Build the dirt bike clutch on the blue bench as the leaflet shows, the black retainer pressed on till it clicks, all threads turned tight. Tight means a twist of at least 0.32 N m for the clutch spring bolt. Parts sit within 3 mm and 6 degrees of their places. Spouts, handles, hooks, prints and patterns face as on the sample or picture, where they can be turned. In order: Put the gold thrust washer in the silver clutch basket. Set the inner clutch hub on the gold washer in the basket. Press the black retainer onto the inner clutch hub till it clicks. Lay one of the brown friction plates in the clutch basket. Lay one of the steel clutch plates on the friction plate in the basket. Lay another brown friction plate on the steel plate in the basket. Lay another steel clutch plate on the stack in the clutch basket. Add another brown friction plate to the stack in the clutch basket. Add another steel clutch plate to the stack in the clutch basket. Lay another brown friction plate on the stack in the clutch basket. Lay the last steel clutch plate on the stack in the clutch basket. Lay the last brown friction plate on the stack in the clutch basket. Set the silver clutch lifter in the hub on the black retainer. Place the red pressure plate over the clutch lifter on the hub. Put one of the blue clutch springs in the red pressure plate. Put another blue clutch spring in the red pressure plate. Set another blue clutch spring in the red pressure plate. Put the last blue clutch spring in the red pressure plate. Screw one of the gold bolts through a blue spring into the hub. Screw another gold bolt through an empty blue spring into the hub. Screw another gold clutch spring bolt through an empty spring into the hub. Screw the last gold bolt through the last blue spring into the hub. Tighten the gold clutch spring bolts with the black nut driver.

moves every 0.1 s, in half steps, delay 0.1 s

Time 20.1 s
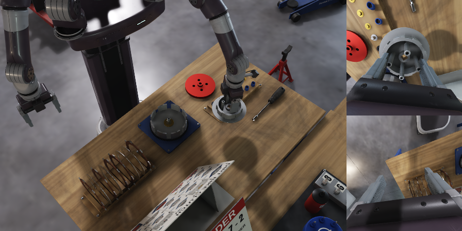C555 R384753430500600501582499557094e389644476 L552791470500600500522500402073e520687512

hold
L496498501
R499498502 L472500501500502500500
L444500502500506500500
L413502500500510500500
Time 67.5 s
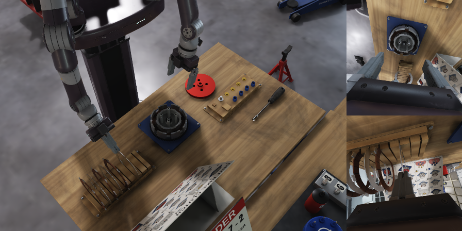C555 R442796418554564445571500570001e406691466 L501767479481596481571500429094e496653525

R502416507501500498500
R514428526513502487500
R530450548525502477500
R541476565537500466500
R545492573546500459500
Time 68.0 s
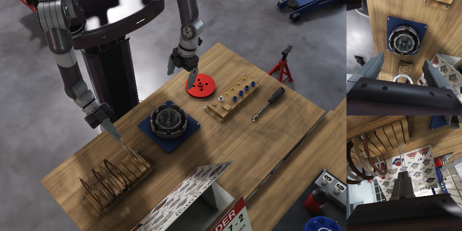C555 R447780427563564456570478567001e406676469 L501767479481596481571500429094e496653525

R546502575548502457500
R547506579548502457500
R547508584549502456500
R547510584549502456500
R550514583549500456500
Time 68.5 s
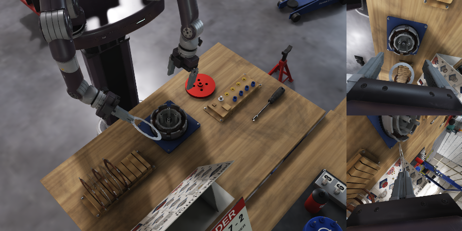C555 R459783448584550480553427543001e408685463 L501767479481596481571500429094e496653525

R550524581549500456500
R552544575550502458500
R553564567548502459500
R542572550537502466500
R527572537527502477500
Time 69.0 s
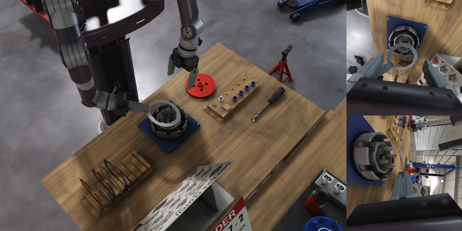C555 R472796465597522495522403505001e417715462 L501767479481596480571500429094e496653525

R515560524514500490500
R506546515
R500524506
R499508502
hold
